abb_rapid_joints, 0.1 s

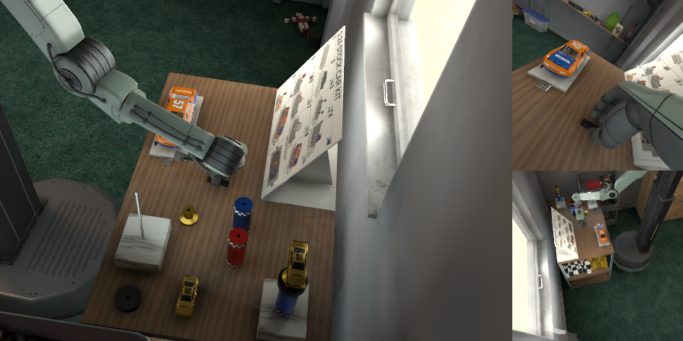R joints 15 32 49 35 -94 -102, 605 -27 805, -8 0 -100, 6 100 0, 19, tips 20 38 148, 31 76 150, 8 75 150, -13 48 80. Torso joints 734. Camera 760 -844 1850, -5 63 -77, 98 18 9
MoveAbsJ [15.2,31.7,49.3,35.0,-93.5,-102.1], vmax, fine, tool0;
g_MoveTo 18.9;
Set_thumb [19.8,37.6,148.4];
Set_index [30.5,76.0,149.8];
Set_middle [7.9,75.3,149.5];
Set_ring [-13.3,47.8,79.9];
Set_torso [733.9];

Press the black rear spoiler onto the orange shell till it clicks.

MoveAbsJ [15.2,31.9,48.4,35.0,-92.8,-102.5], vmax, fine, tool0;
g_MoveTo 18.3;
Set_thumb [19.9,39.0,147.8];
Set_index [31.0,74.9,149.4];
Set_middle [8.0,75.2,149.6];
Set_ring [-13.3,48.1,78.6];
